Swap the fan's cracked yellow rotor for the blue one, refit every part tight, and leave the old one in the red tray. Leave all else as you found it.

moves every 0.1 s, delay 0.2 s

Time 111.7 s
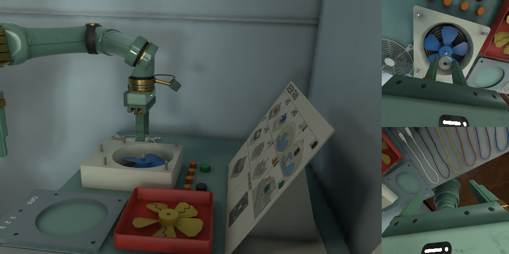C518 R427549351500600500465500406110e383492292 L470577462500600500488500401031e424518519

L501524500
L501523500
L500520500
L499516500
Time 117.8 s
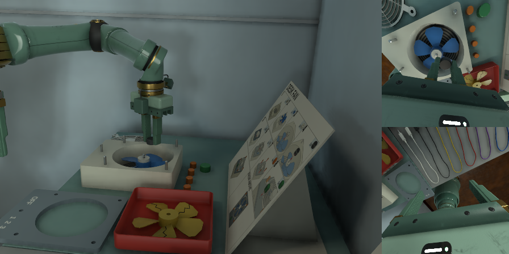C518 R427549351500600500465500406110e383492292 L473578461501600500586499450026e427516517

L496499502500489501500
L499499500500498501500
hold
hold
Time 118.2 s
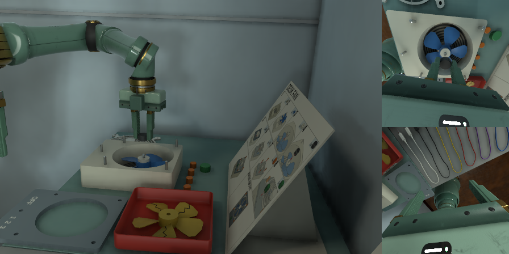C518 R427549351500600500465500406110e383492292 L470577462500600500596500474026e425516519

hold
hold
L500508501
L499516501
L499520501500499500500
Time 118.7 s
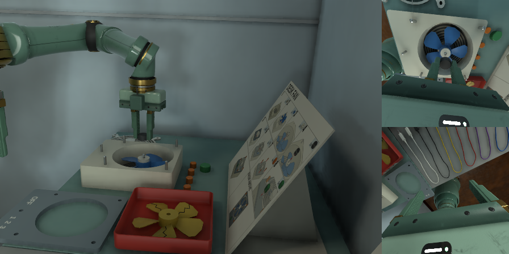C518 R427549351500600500465500406110e383492292 L470578462500600500596500474026e425516519

L499519501
L500515501500499499500
L500510500
L499508500
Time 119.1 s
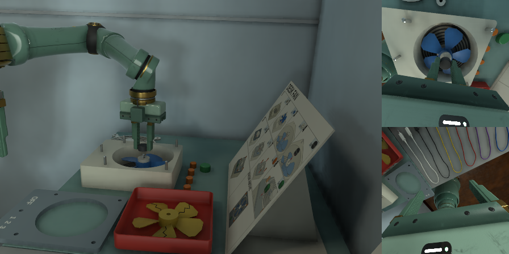C518 R427549351500600500465500406110e383492292 L470586463500600500597500475026e425518519

L499506500500504500500
L500503500500524500500
L500501500500546500500e501499499
L500500500500558500500
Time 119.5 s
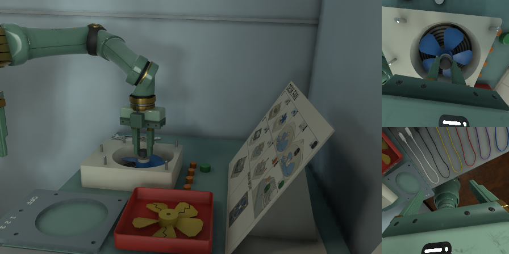C518 R427549351500600500465500406110e383492292 L470589462500600500592500461026e426519518

L500500499500560500500
L500500499500560500500
L499500499500560500500
L499500499500560500500
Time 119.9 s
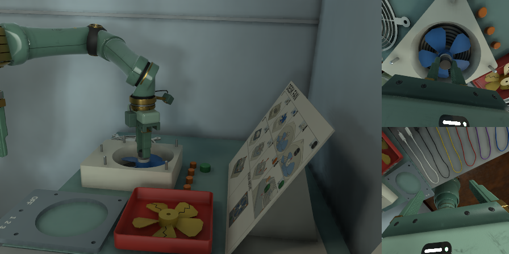C518 R427549351500600500465500406110e383492292 L470589462500600500531500405026e426519518

L499500499500560500500
L498500499501560500500e501500499
L498500499501560500500
L498500499500561500500
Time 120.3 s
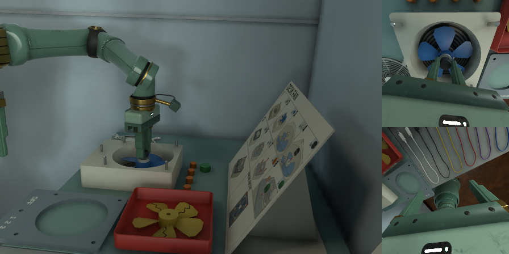C518 R427549351500600500465500406110e383492292 L470589462500600500446500416026e426520518

L497500499501561500500
L497500499501560500500
L497500500500560500500
L497500500500560500500e500499500
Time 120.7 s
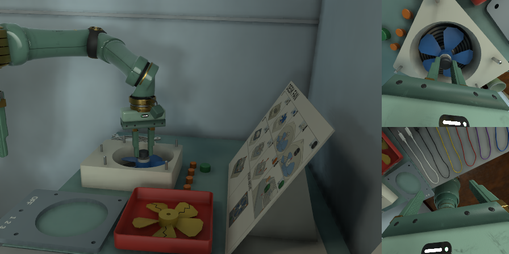C518 R427549351500600500465500406110e383492292 L470589462500600500401500489026e426521518

L497500500501560500500
L497500501501560500500
L497500501500561500500
L497500501500561500500
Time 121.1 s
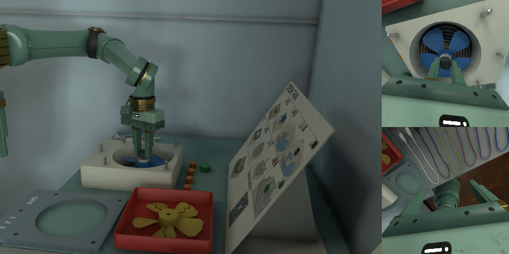C518 R427549351500600500465500406110e383492292 L470589462501600500428500570026e425521519

L497500502501561500500
L498500502501560500500
L498500502501560501500
L498500502501560501500e500499500
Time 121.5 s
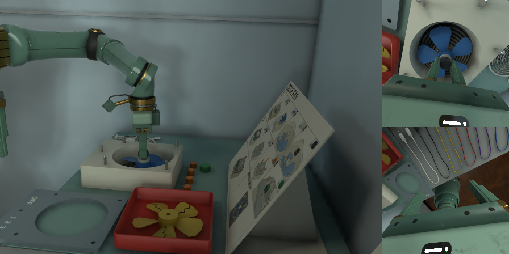C518 R427549351500600500465500406110e383492292 L470590462501600500510500600026e425522519

L499500502501560500500
L499499502501560500500
L499499502501556500500
L499499502501535500500
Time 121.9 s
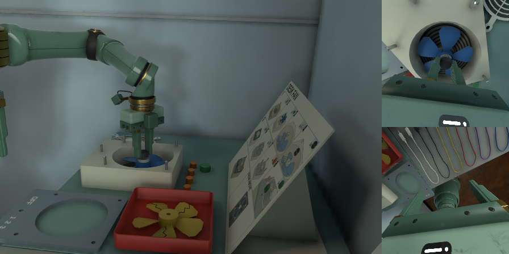C518 R427549351500600500465500406110e383492292 L470590462500600499583500556026e425523519

L499499502501513500500
hold
hold
L499499500500500500500
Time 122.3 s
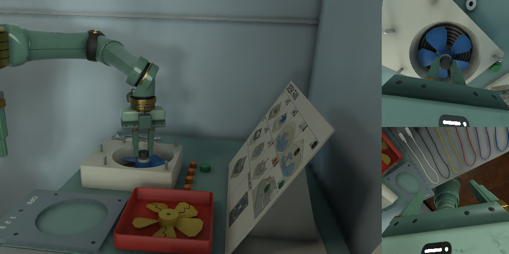C518 R427549351500600500465500406110e383492292 L470590462500600499596501526026e425523519

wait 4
L499499500500500500500
hold
hold
L499499500500500500512
hold
hold
L500499501501485499500
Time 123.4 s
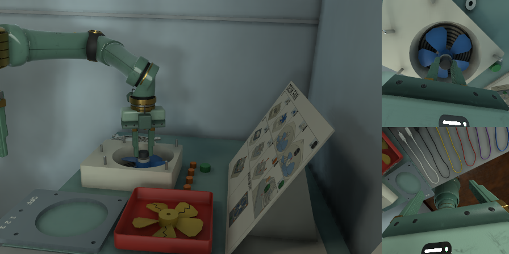C518 R427549351500600500465500406110e383492292 L470590462500600499597501526038e425523519

L499499501501462499500
L498499501500448500500
L498500501500444500500
L499500500500444500500
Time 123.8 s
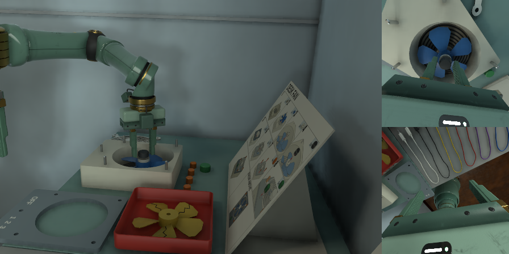C518 R427549351500600500465500406110e383492292 L469589462501600500581500558038e425523519

L499500499500444500500
L499499499500444500500
L499499499500444500500e501495500
L499499499500444500500
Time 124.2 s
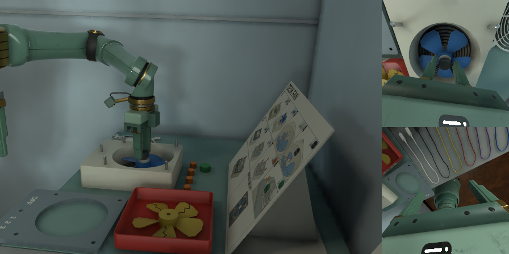C518 R427549351500600500465500406110e383492292 L469590462500600500502500600038e425523519

L500499499500444499500
L500500499500444500500
L500500499500443500500
L500500499500444500500
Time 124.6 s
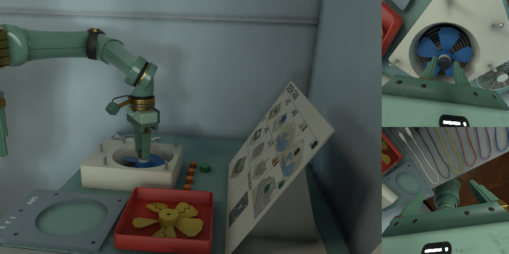C518 R427549351500600500465500406110e383492292 L469589462500600500435500576038e425522519

L500499500500444500500
L500499500500444500500
L500499500500444500500e502496498
L500500499500444499500
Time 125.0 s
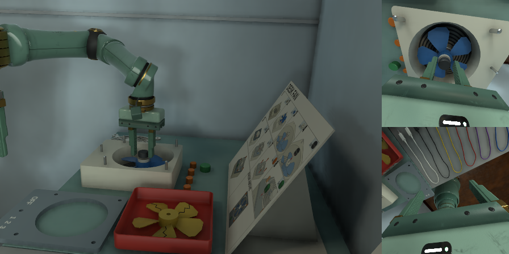C518 R427549351500600500465500406110e383492292 L469589462500600500400500503038e426522518

L501499500500444499500
L500500500499444500500
L500500500499444500500
L500500501500444500500
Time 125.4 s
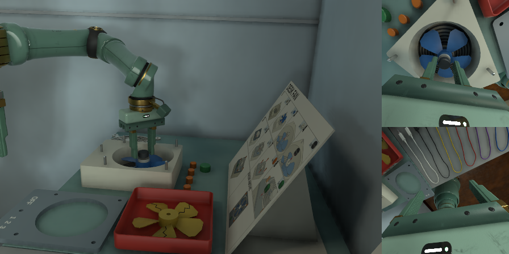C518 R427549351500600500465500406110e383492292 L470589461500600500438500422038e426521518

L500499501500444500500
L500499501500444500500e500494501
L500499501500444500500
L500499501500444499500
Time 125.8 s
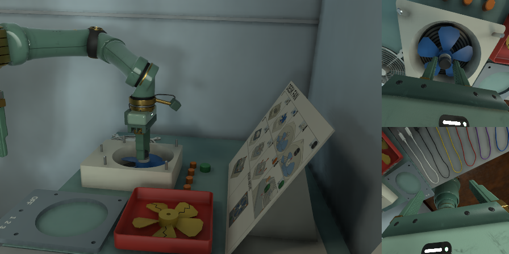C518 R427549351500600500465500406110e383492292 L470590462500600500505500400038e426520518

L499499501500443499500
L499499501499444500500
L499500500499444500462
L500500500500458500500
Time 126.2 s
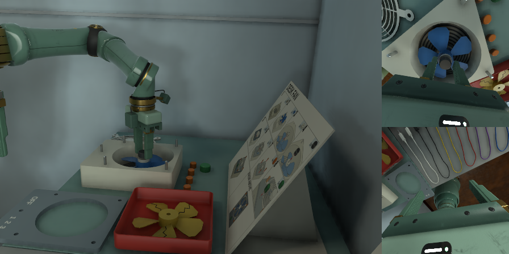C518 R427549351500600500465500406110e383492292 L470589462500600500584500445038e426519518

L500499500500481500500
hold
hold
L500499500500516500500
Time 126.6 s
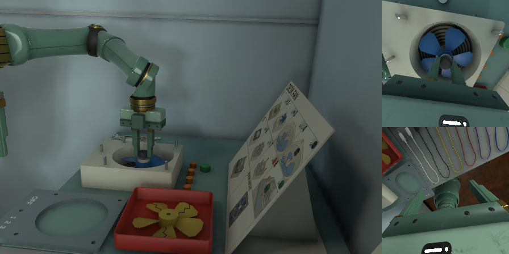C518 R427549351500600500465500406110e383492292 L470590462500600500598500480026e426519518

L500499500500539500500
L500499500500555500500
L500499499500560500500e501499499
L500499499500560500500
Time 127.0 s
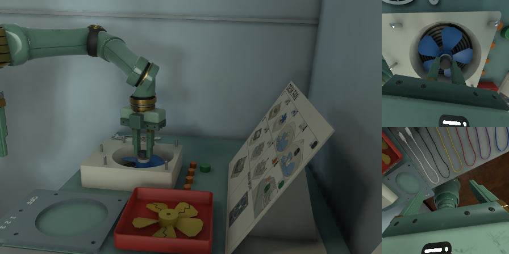C518 R427549351500600500465500406110e383492292 L470590462500600500584500446026e426520518

L500499499500560500500
L499499499500560500500
L499499499500560500500
L499499499500560500500
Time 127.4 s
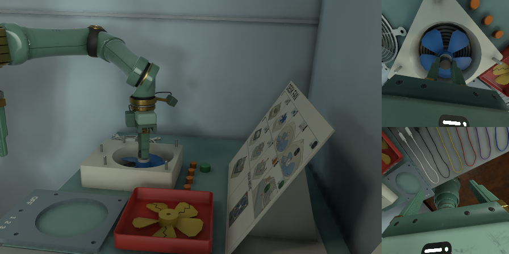C518 R427549351500600500465500406110e383492292 L470590462500600500511500401026e426520518

L498499498500560500500
L498499499500560500500e500499500
L498499499500560500500
L497499499500561500500
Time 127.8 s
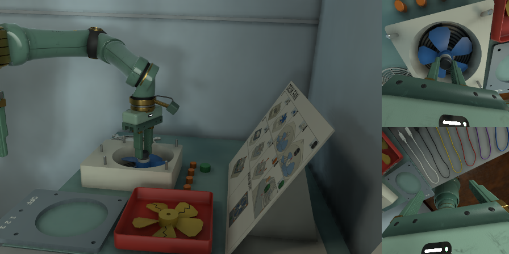C518 R427549351500600500465500406110e383492292 L470590462500600500430500428026e426521518

L497499499500561500500
L497499499501560500500
L497499500501560500500
L497499500500560500500
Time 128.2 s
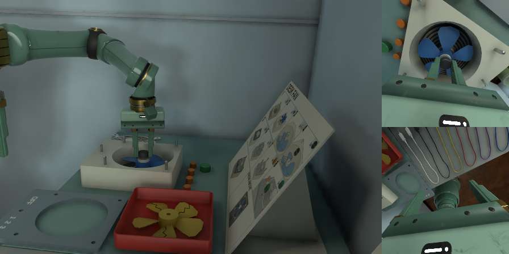C518 R427549351500600500465500406110e383492292 L470590462500600500400500509026e425522519

L497499500500560501500
L497499501501560501500e500499500
L497499501500561500500
L498499501501560501500
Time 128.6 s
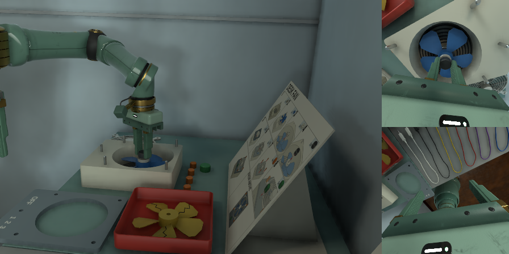C518 R427549351500600500465500406110e383492292 L470590462500600500444500583026e425522519

L498499502501560501500
L498499502501560500500
L499499502501561500500
L499499502501561500500e501500499
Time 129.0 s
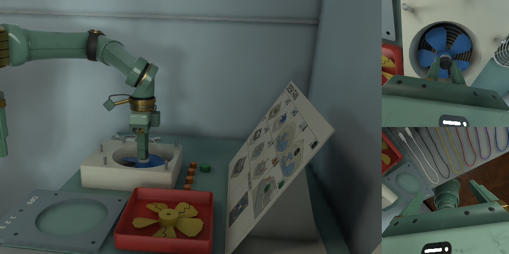C518 R427549351500600500465500406110e383492292 L470590462500600499528500596026e425523519

L499499502501560500500
L499499502501544500500
L499499502501521500500
hold
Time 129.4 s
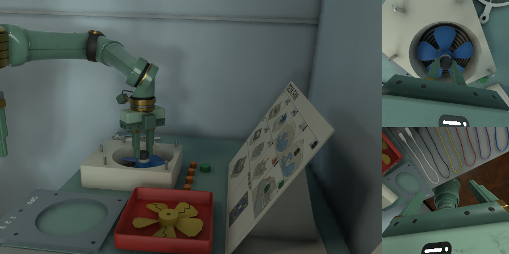C518 R427549351500600500465500406110e383492292 L470590462500600499591500541026e425524519

hold
L499499500500500500500
hold
hold
hold
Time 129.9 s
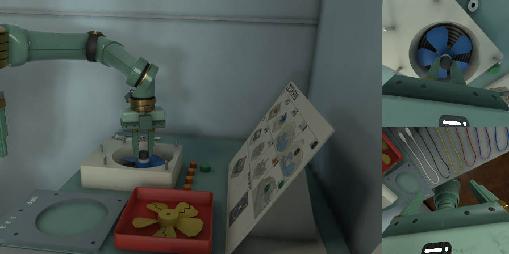C518 R427549351500600500465500406110e383492292 L470590462500600499595500531026e425524519

hold
L499499501500500500512
hold
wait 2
L500500500501488500500
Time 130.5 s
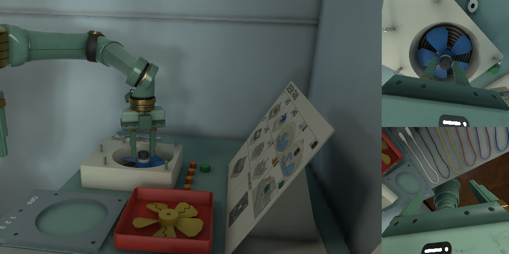C518 R427549351500600500465500406110e383492292 L470590462500600499595500531038e425524519

L499499501501465500500
L499499501500447499500
L498499500500441499500
L498500500500440500500
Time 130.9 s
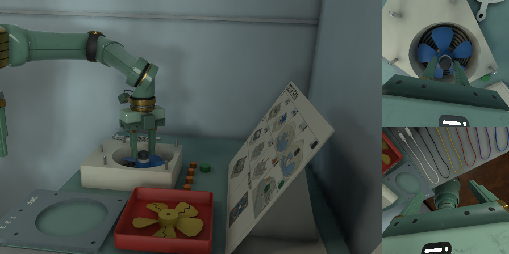C518 R427549351500600500465500406110e383492292 L470590463500600500573500568038e425524519

L499500499499440500500
L499500499500439500500
L499499499500440500500e501495500
L499499499500440499500
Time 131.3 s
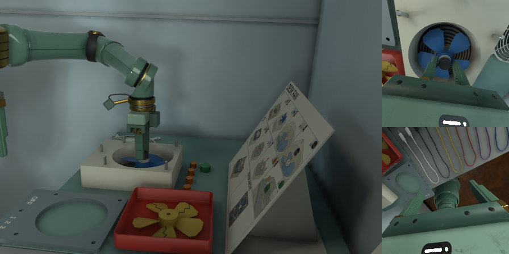C518 R427549351500600500465500406110e383492292 L469590462500600500493500600038e425524519

L500499499500440499500
L500500499500440500500
L500500499499440500500
L500499499499440500500
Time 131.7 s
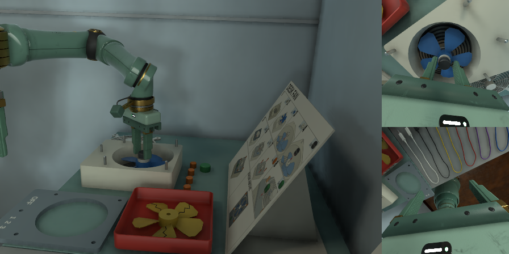C518 R427549351500600500465500406110e383492292 L469590462500600500418500557038e425522519

L500499500500440500500
L500499500500440500500
L500500500500440500500e502497498
L500500500500440500500
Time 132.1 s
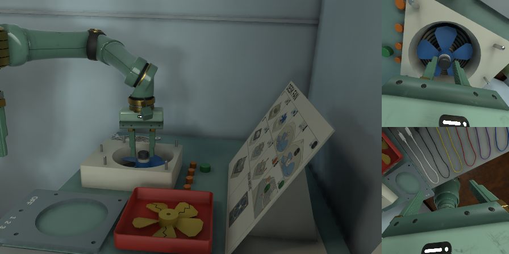C518 R427549351500600500465500406110e383492292 L469590462500600500407500462038e425522519

L501499500500440500500
L501499500499440500500
L501499500499440499500
L500500501500440499500e500496500
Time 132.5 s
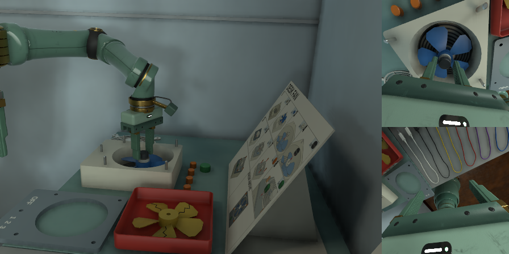C518 R427549351500600500465500406110e383492292 L470590462500600500470500405038e426521518

L499500501500440500500
L500499501499440500500
L500499501499440500500
L499499501500440500500
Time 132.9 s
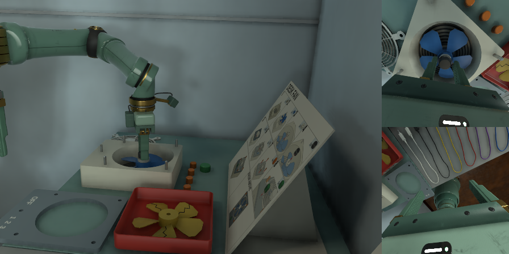C518 R427549351500600500465500406110e383492292 L470590462500600500545500411038e426520518

L499500501500440500500
L499500501500452500462
L499499501500474500500
hold
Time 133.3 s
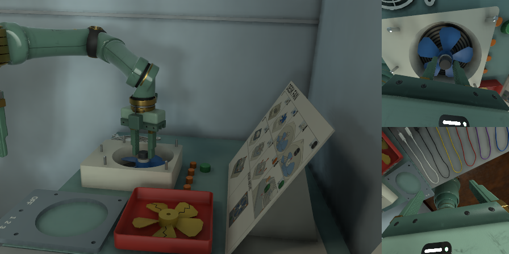C518 R427549351500600500465500406110e383492292 L470590462500600500596500473027e426520518

hold
L500499500500511500500
L500499500500534500500e501497500
L500499499500553500500
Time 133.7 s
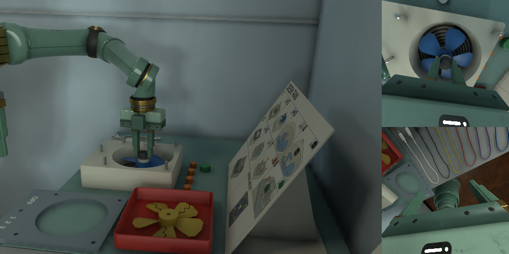C518 R427549351500600500465500406110e383492292 L470590462500600500595500468026e426520518

L500499499500560500500
L499499499500560500500
L499499499500559500500
L499499499500560500500
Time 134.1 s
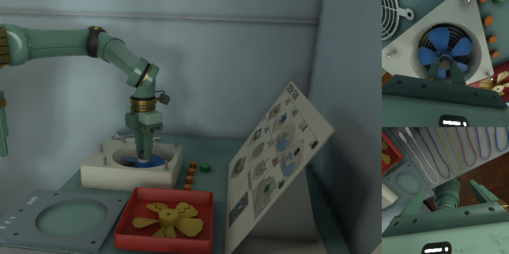C518 R427549351500600500465500406110e383492292 L470590462500600500547500412026e426520518

L498499499500561500500
L498499499501560500500
L498499499501560500500
L497499499501560500500e501498499
